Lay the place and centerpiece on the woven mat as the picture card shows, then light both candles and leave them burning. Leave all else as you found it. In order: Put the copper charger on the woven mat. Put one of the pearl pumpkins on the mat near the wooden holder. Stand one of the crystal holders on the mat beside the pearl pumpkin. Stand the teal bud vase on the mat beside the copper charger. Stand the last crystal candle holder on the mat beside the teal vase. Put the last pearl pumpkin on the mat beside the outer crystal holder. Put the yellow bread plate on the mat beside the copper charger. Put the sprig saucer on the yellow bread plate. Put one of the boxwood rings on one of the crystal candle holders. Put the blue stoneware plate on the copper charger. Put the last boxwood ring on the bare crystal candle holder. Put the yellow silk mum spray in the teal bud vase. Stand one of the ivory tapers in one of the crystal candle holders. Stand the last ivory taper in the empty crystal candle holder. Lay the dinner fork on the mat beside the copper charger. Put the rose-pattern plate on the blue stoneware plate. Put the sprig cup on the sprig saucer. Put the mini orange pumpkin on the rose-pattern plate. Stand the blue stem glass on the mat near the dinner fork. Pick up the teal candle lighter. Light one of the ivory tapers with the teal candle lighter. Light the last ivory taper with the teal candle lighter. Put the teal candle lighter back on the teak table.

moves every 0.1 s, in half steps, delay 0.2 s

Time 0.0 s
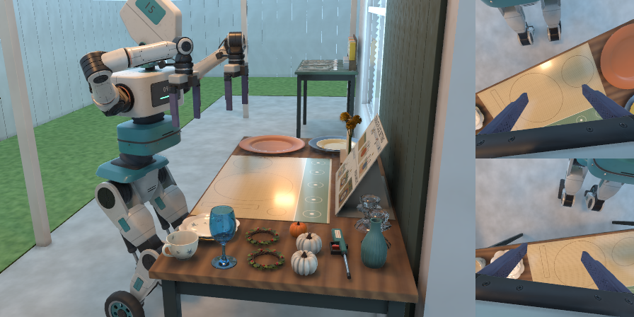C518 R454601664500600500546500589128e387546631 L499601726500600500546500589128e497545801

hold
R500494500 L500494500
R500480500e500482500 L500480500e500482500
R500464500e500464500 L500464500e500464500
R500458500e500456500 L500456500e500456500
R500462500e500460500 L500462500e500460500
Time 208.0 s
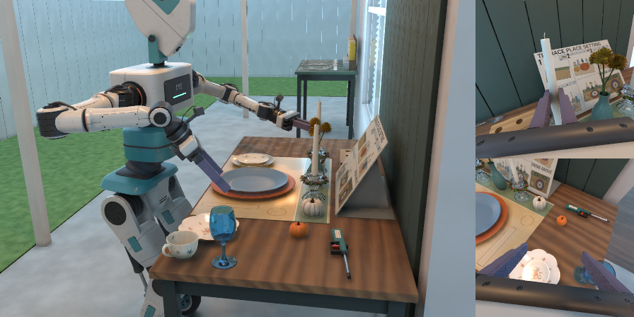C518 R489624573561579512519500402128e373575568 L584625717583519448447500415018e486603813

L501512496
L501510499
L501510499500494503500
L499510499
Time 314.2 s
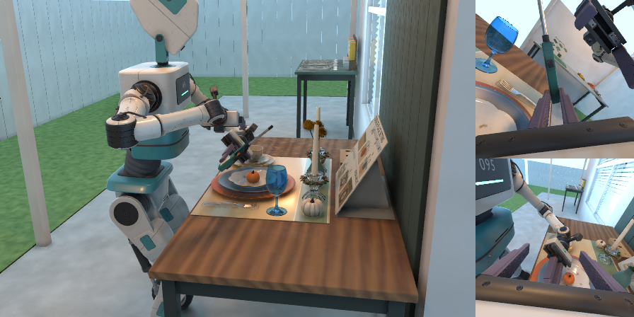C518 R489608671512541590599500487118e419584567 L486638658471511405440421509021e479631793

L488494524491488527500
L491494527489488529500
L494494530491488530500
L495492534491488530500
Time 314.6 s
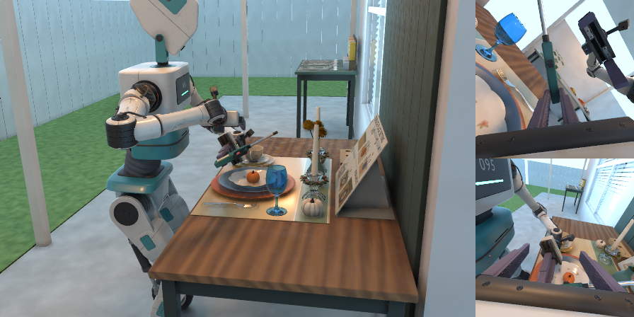C518 R489608671512541590599500487118e419584567 L483637663480499402458410510021e468636799

L498492534489488529500
L501494537489488529500
R500504500500498500500 L504494540492486528500
R503518503497492500500 L507494542491486527500
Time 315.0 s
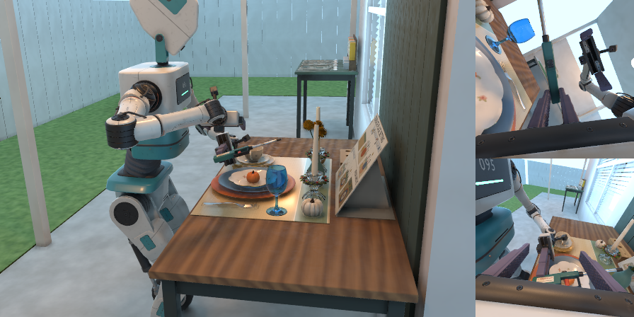C518 R489608671512541590599500487118e419584567 L483636671490488401478403513021e456638805

R507534507496486502500 L509494539491488524500
R513552510494478500500e558538511 L509496531492492520500
R514562511493474499500 L505498521496494513500
R514550508494480500500 L503498511497496506500
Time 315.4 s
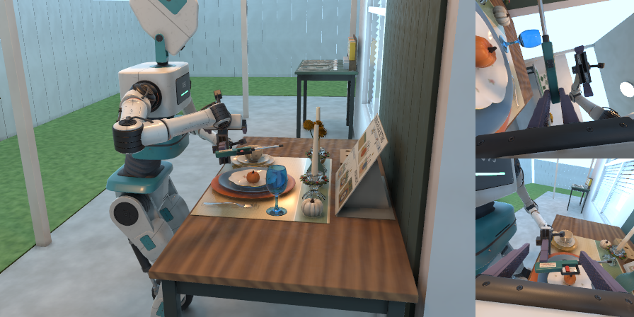C518 R490615672502544590600500497118e427590569 L484635680502482402494402518021e445638810

R509534505496486502500
R503518503497492500500
hold
hold
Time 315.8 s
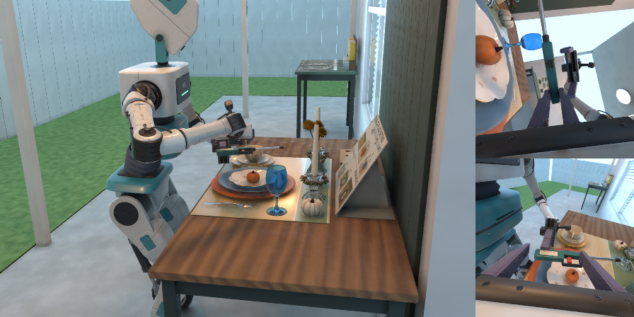C518 R492623674491546588600500510118e436596572 L485634681504481402497402519021e442638811

hold
R500512508501502499500
R499526518
R498530523501502499500
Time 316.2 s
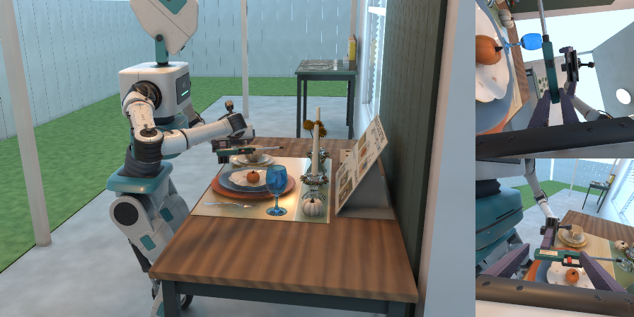C518 R493624675492546588600499509118e436596572 L485634681504481402497402519021e443638811

R498528523501502499500
R498522517
R497516511
R500508506
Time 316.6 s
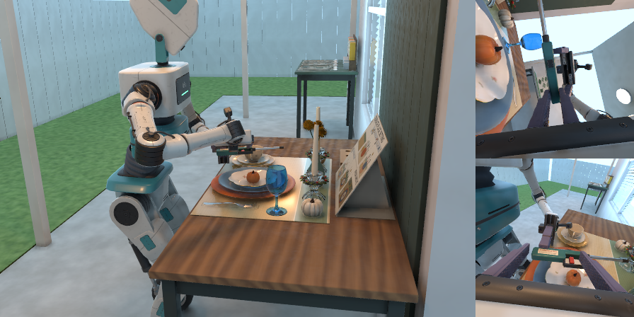C518 R492630679493545589600499508118e437599573 L485634681504481402497402519021e443638811

hold
hold
R499506504
R497510506500500500460
R497508506500500500460
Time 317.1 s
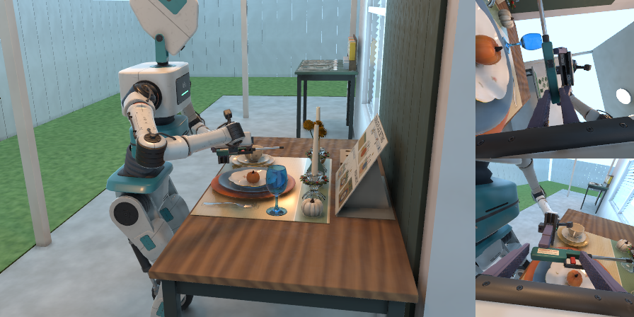C518 R492631680494545589600498508118e437600574 L485634681504481402497402519021e443638811

R499502501500500500460
R499500501500500500460
R501500501500500500490
R501500501500500500490
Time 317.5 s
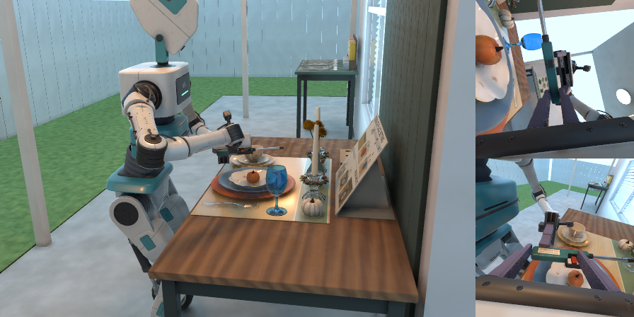C518 R491632681494545589600498508105e437600574 L485634681504481402497402519021e443638811

R500500500500500500490 L499500499
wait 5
L500500500500500500519
hold
R501500501
hold
hold
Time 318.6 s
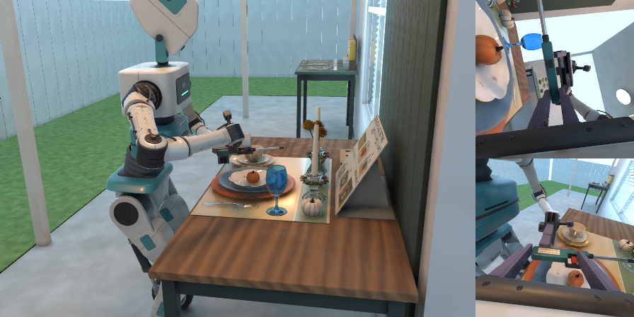C518 R492632681493546589600498508105e437600574 L485634681505481402497402519022e442638811

hold
L499502510500500500520
L498506531501500499500
L501506540503500491500
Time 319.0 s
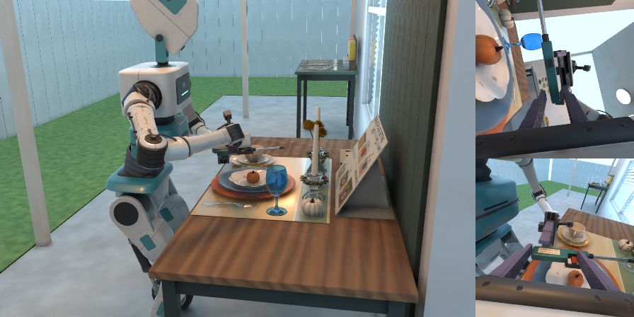C518 R492632681494545589600498508105e438600574 L485634681505481402497402519051e442638811

L506504531504502482500
L513500518505502474500
L516498510508500469500
L517496505509500464500
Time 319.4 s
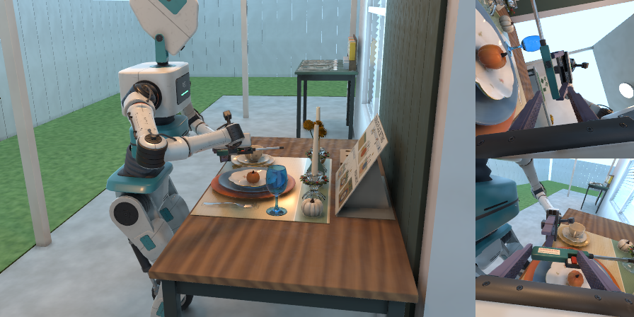C518 R492632681494545589600498508105e437600574 L486635688502484401485402516060e441634815

L516496504508500463500
L516496504508500463500
L517498505508502463500
L518496504508502463500
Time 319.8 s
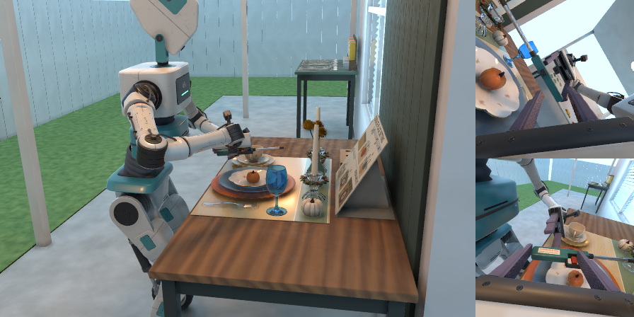C518 R492632681494545589600498508105e437600574 L489635690498490400459409510060e446632817

L518496504509500464500
L516496504509500464500
L517498505509500464500
L518498504508500463500
